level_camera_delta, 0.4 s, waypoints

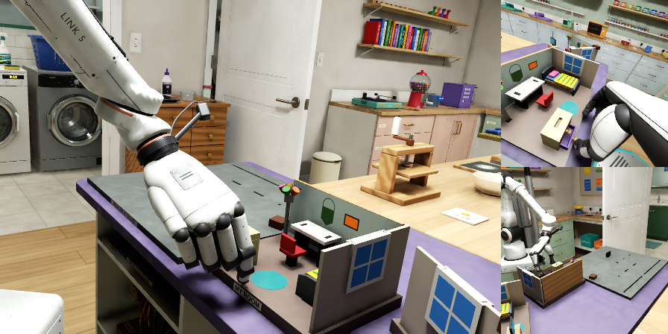R -6 329 624, 28 94 22, 62 0 -78, 37, tips 14 25 176, 22 105 178, 9 62 106, -14 58 93, -30 56 84. Base. Camera 378, 2 26 96, 100 -10 0

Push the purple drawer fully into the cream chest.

R505501503500501499493t513507501i500500500m500500500r500500499l500500500 B501500500
